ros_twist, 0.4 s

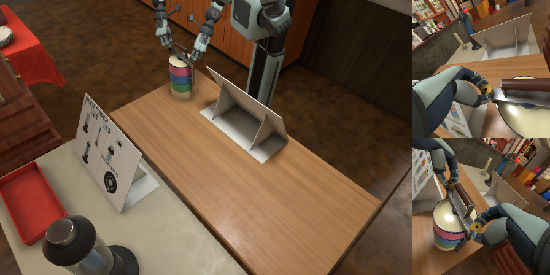R 526 -4 255, -27 25 -93, 67 74 1, 18, tips 12 22 104, 20 53 105, 5 52 105, -8 34 50. L 476 140 255, 32 -20 -93, -55 -83 -1, 18, tips 13 -24 105, 20 -54 106, 5 -53 105, -9 -35 50. Base. Camera 930 1106 979, -31 -55 -77, -89 46 2

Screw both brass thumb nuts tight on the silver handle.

right_twist: {linear: {x: -0.003, y: -0.004, z: -0.001}, angular: {x: 0.01, y: 0.01, z: -1.66}}
right_gripper: {position: 0.002}
right_thumb: {thumb_x: 0.002, thumb_y: 0.009, thumb_z: -0.002}
right_index: {index_x: -0.001, index_y: -0.003, index_z: 0.001}
right_middle: {middle_x: 0.000, middle_y: -0.003, middle_z: 0.001}
right_ring: {ring_x: 0.000, ring_y: 0.003, ring_z: -0.003}
left_twist: {linear: {x: 0.003, y: -0.001, z: -0.001}, angular: {x: -0.01, y: 0.02, z: -1.66}}
left_gripper: {position: 0.003}
left_thumb: {thumb_x: 0.000, thumb_y: 0.000, thumb_z: 0.000}
left_index: {index_x: 0.000, index_y: 0.000, index_z: 0.000}
left_middle: {middle_x: 0.000, middle_y: 0.000, middle_z: 0.000}
left_ring: {ring_x: 0.000, ring_y: -0.002, ring_z: -0.004}
cmd_vel: {linear: {x: 0.000, y: 0.000}, angular: {z: 0.000}}
